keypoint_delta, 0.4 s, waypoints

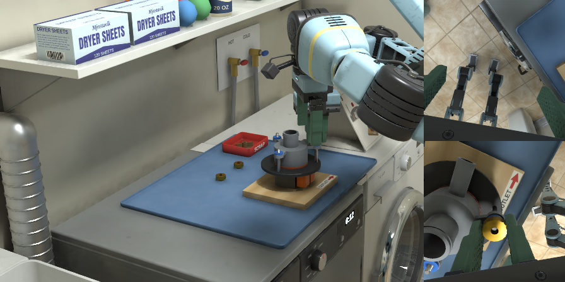R 240 642 1703, 0 100 0, 100 0 5, 27. L 174 488 1345, 0 100 0, -10 0 100, 110. Base. Camera 794, -2 35 94, 100 5 0

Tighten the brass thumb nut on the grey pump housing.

R500500499532500517465500482 L500500499 B500500500
